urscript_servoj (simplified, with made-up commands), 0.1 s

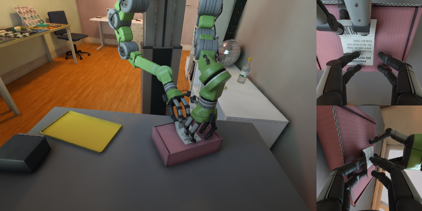R joints -32 -54 68 76 -26 -41 53, 506 -37 108, 87 14 -47, 46 8 88, 13, tips 18 -17 146, 18 12 145, -18 12 145, -18 -15 146. L joints -21 20 52 24 40 -118 -20, 582 3 90, 1 -1 -100, -16 99 -1, 42, tips 19 28 147, 18 -30 147, -18 -28 147, -18 29 146. Torso joints 674. Base. Camera 987 -275 541, -80 21 -57, 21 98 6
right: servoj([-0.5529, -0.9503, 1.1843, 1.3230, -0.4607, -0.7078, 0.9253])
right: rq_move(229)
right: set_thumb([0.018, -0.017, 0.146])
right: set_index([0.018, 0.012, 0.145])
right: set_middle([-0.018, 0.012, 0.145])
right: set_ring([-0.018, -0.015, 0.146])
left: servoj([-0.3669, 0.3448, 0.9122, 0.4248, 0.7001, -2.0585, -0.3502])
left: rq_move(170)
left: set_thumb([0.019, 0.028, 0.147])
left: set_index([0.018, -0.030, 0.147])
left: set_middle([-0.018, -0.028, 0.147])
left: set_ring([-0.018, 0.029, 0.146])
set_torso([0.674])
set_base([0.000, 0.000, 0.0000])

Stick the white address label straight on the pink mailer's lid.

right: servoj([-0.5872, -1.0243, 1.1730, 1.4016, -0.4974, -0.7267, 0.9829])
right: rq_move(255)
right: set_thumb([0.018, -0.007, 0.143])
right: set_index([0.018, 0.002, 0.141])
right: set_middle([-0.018, 0.002, 0.141])
right: set_ring([-0.018, -0.002, 0.142])
left: servoj([-0.3674, 0.3494, 0.9009, 0.4197, 0.6941, -2.0551, -0.3509])
left: rq_move(166)
left: set_index([0.018, -0.032, 0.147])
left: set_ring([-0.018, 0.030, 0.147])
set_base([0.000, 0.000, 0.0003])
